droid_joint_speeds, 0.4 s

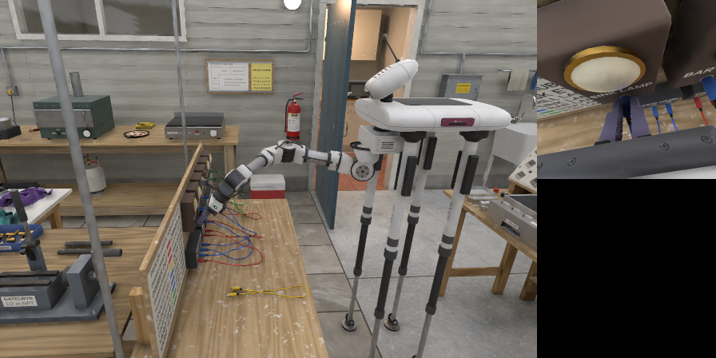R joints 18 100 -98 74 -114 65 68, 965 203 239, 64 0 -77, -3 -100 -3, 12. Torso joints 675. Base. Camera 806 1383 889, -9 -92 -37, -100 9 1

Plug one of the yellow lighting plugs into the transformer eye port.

[0.06, 0.07, 0.04, 0.16, 0.02, 0.08, 0.08, 0.69, 0.000, -0.001, 0.000, 0.000]
